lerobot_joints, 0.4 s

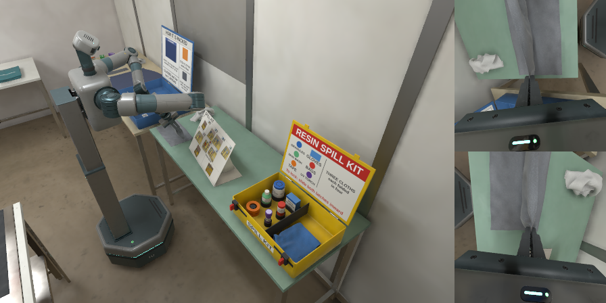R joints 85 23 -121 133 -143 81 36, 480 -78 954, 45 5 -89, 89 -6 44, 3. L joints 87 39 -124 142 -148 77 22, 466 172 974, 45 -5 -89, -89 5 -45, 2. Torso joints 854. Base. Camera -166 -1659 2094, 43 65 -63, 82 -57 -4
{"right_j1.pos": 85.0, "right_j2.pos": 23.3, "right_j3.pos": -121.5, "right_j4.pos": 133.2, "right_j5.pos": -143.3, "right_j6.pos": 80.5, "right_j7.pos": 35.7, "right_grip.pos": 2, "left_j1.pos": 87.5, "left_j2.pos": 39.3, "left_j3.pos": -124.3, "left_j4.pos": 141.5, "left_j5.pos": -147.7, "left_j6.pos": 77.5, "left_j7.pos": 22.1, "left_grip.pos": 2, "t1.pos": 854.4, "forward.pos": 0.0, "left.pos": 0.0, "turn_left.pos": 0.0}

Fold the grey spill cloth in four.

{"right_j1.pos": 83.8, "right_j2.pos": 22.7, "right_j3.pos": -122.3, "right_j4.pos": 133.8, "right_j5.pos": -146.1, "right_j6.pos": 82.4, "right_j7.pos": 37.1, "right_grip.pos": 5, "left_j1.pos": 84.0, "left_j2.pos": 40.0, "left_j3.pos": -122.6, "left_j4.pos": 142.3, "left_j5.pos": -151.0, "left_j6.pos": 80.5, "left_j7.pos": 21.6, "left_grip.pos": 0, "t1.pos": 854.8, "forward.pos": 0.0, "left.pos": 0.0, "turn_left.pos": 0.0}
